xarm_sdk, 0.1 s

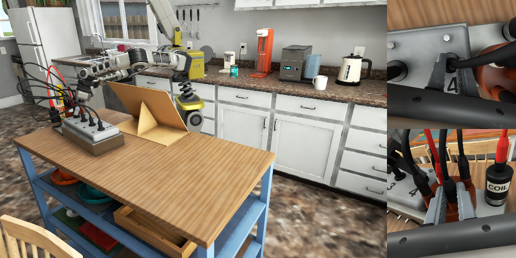R 665 135 1051, 47 84 -29, 87 -49 0, 17. L 648 271 1028, 44 10 -89, 21 -98 0, 17. Base. Camera 367 1629 1471, -23 -88 -41, -96 26 -3
right.set_servo_cartesian([664.6, 135.3, 1051.0, 180.0, -73.4, 60.9])
right.set_gripper_position(129)
left.set_servo_cartesian([648.1, 270.7, 1027.9, -179.9, -27.1, 12.2])
left.set_gripper_position(129)
base.move(0.0, 0.0, 0.0)

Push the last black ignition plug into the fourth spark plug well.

right.set_servo_cartesian([663.3, 134.7, 1054.9, 179.2, -73.6, 61.8])
right.set_gripper_position(0)
left.set_servo_cartesian([648.5, 269.6, 1029.9, -180.0, -27.4, 12.2])
left.set_gripper_position(1)
base.move(-0.1, -0.1, 0.0)
